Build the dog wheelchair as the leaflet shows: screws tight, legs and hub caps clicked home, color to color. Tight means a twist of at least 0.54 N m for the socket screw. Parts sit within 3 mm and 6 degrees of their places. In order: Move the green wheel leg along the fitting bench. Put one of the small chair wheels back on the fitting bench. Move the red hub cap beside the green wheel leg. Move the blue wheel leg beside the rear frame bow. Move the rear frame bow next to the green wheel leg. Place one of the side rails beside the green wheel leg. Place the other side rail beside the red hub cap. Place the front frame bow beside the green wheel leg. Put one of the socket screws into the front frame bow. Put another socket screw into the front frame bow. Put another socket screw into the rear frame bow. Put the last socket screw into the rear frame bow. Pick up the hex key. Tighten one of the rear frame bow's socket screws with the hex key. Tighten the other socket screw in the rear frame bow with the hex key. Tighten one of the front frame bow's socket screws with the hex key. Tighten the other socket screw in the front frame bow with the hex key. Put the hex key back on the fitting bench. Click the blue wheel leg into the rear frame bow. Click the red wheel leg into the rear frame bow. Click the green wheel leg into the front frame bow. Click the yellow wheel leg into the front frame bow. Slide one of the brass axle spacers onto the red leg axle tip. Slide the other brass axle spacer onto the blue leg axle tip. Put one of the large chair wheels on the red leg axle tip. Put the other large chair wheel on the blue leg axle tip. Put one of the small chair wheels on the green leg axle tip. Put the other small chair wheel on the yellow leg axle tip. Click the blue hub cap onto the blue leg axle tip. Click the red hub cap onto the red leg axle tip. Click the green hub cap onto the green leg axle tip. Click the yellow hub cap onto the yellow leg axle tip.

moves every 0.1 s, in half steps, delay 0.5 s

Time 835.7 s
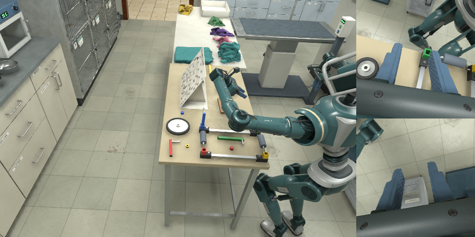C541 R742723590501600499511501599034e809689573 L604701541582557499500499400038e577685469

B498507477
B498505483
B499503489
hold
hold
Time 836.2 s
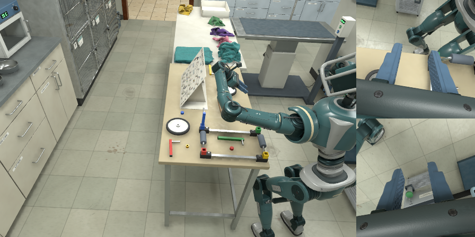C541 R751723582500600499523501597034e817689553 L609701550581557489487499401038e572685483

hold
hold
L479500490499492504500
L452502477497482508500
L424502462493470515500
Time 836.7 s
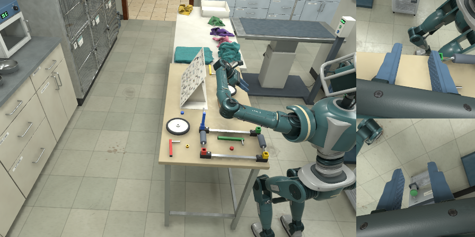C541 R754723579500600499527501596034e818689548 L610701553581557486484499401038e571685487

L406504452488460520500
L389504446487450524500
L382506442484446527500
L378504440481444527500
L382504442481446527500
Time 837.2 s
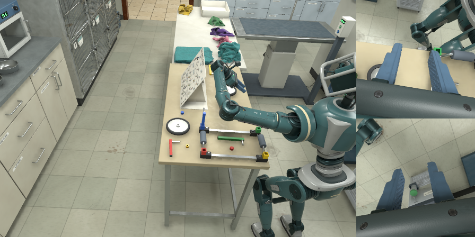C541 R753723579500600499527501596034e818689548 L598701547577564497501495400038e570686480

L412504455486458520500
L441504471490472513500
L455502480491480511500
L458502480490482510500
L456502478491482508500
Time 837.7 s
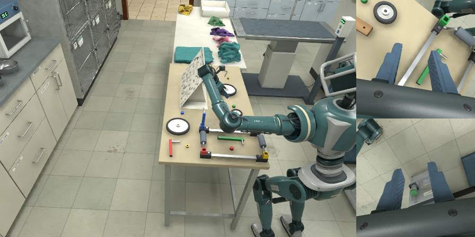C541 R753723579500600499527501596034e818689548 L570702532558579518546486412038e570688461

L458502477493482510500e502496493
L461500480494482508500e502494493
L465500481493484507500
L466502483493484507500
L466500483493486507500
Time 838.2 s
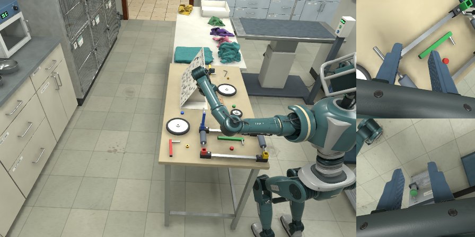C541 R754723579500600499527501596034e818689548 L556703525546586522565484426038e570689459

L465500481493486507500
L465500481493486507500
L451502472490478510500e503486497
L417502455483464517500e504470499
L389502438476452521500e503464514
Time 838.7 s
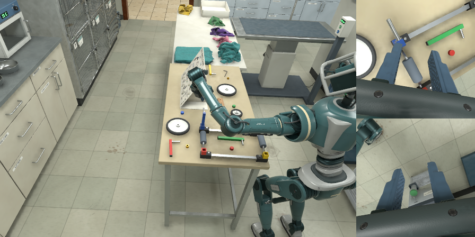C541 R754723579500600499527501596034e818689548 L546703520536590523577485438038e570687457

L378502429471448522500e502466531
L389518435473452521500e497476540
L410544448477462517500
L431576461483472511500
L451604472489482508500
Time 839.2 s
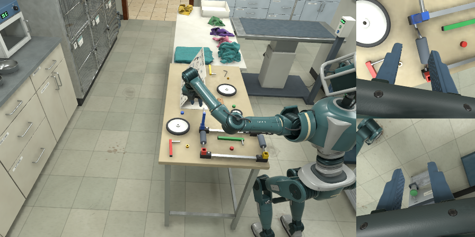C541 R754723579500600499527501596034e818689548 L527703509519597518592489463038e571681457

L465620481493490507500
L473620484494492506500
L478602488496494504500
L483576491497496503500
L489550494499496501500
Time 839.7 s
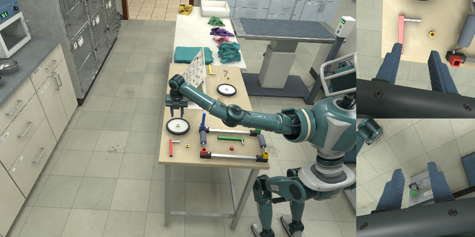C541 R754723579500600499527501596034e818689548 L505721495503600502600497496038e570680464

L494522497
hold
hold
hold
B499500503
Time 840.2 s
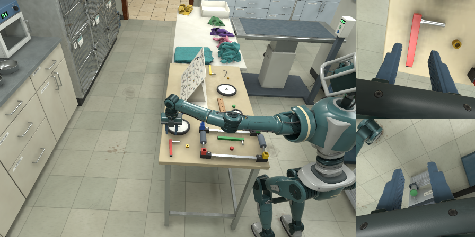C541 R753723579500600499527501596034e818689548 L500742492500600498600500501038e569687464

B497498512
B495497522
B495497522
B497498512
hold
hold
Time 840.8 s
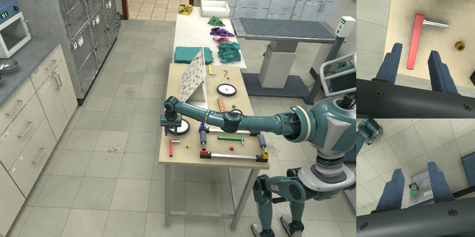C541 R753723579500600499526501597034e817689550 L500742491500600499600500502038e570687461

hold
hold
hold
L501526499
L501550499
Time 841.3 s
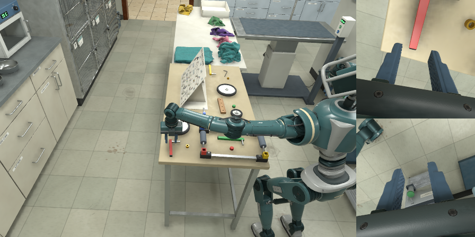C541 R749723580501600499521501598034e815689553 L501742479500600499600500507038e572687455

L500560497
L500558497500498500500
L501550499
L500544500
L499538501
